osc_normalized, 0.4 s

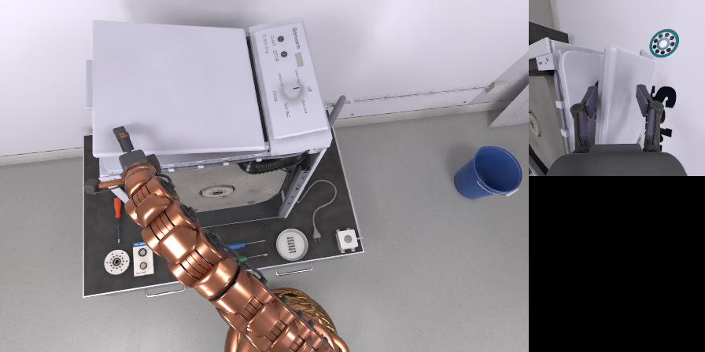R 632 407 1257, 81 34 -47, 50 0 87, 63. Camera 240 200 2045, 32 -13 -94, -16 -98 8

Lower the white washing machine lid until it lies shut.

[-0.055, 0.041, -0.206, -0.219, 0.139, 0.007, -0.29]
